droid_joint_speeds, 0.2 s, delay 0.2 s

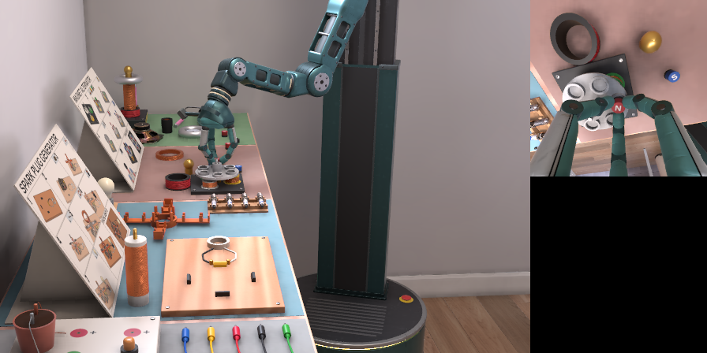R joints 46 20 88 14 -71 160, 429 -324 865, 0 0 -100, -90 43 0, 15, tips 0 -16 151, 13 8 151, -14 8 151. Torso joints 720. Base. Camera 2322 259 1470, -92 -22 -31, -23 97 1

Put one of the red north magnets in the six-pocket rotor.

[-0.01, -0.01, 0.02, -0.01, -0.01, 0.01, 1.00, 0.000, 0.000, 0.000, 0.000, 0.000, 0.000, 0.000, 0.000, 0.000, 0.000, 0.000, 0.000, 0.00]
